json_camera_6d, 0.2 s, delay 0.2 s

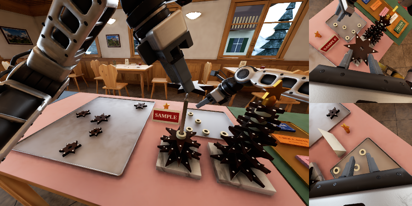R 233 6 520, -47 48 74, 69 -33 65, 35. L 62 -47 238, 52 68 52, 29 43 -85, 46. Base. Camera 1131, 0 -89 -45
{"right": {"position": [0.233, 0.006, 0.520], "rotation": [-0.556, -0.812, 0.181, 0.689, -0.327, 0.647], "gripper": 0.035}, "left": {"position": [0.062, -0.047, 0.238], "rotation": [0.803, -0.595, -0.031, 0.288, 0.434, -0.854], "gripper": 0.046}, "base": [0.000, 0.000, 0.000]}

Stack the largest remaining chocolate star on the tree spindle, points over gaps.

{"right": {"position": [0.234, 0.029, 0.539], "rotation": [-0.561, -0.809, 0.178, 0.683, -0.331, 0.651], "gripper": 0.034}, "left": {"position": [0.062, -0.047, 0.238], "rotation": [0.803, -0.595, -0.032, 0.287, 0.434, -0.854], "gripper": 0.036}, "base": [0.000, 0.000, 0.000]}
